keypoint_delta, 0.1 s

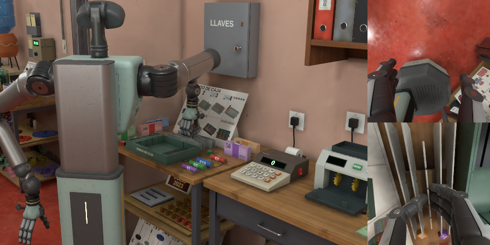R 33 666 2186, -5 100 -5, -75 -7 -66, 4, tips 0 -11 144, 23 11 146, 0 11 146, -23 11 146. L -669 1010 1803, 0 100 0, 39 0 92, 126, tips 0 76 145, 23 -74 147, 0 -74 147, -23 -74 147. Base. Camera 1518, 0 26 96, 100 0 0

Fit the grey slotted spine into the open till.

R500503499498499497504500503t500502501i500498501m500498501r500498501 L500500500500500500500500500 B500500500
